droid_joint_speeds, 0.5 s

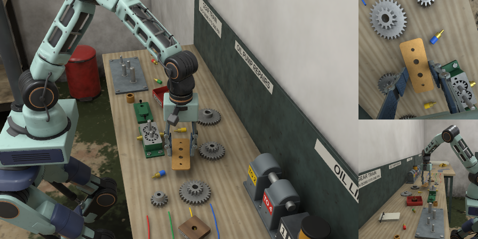R joints -22 32 -59 103 31 63 46, 460 -180 57, 0 0 -100, -100 8 0, 53. Torso joints 252. Base. Camera 387 -1051 814, 6 80 -60, 100 -8 0

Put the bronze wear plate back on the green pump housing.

[-0.75, -0.57, -0.35, 0.33, -0.50, -0.03, 0.19, 0.70, 0.000, 0.000, 0.000, 0.000]
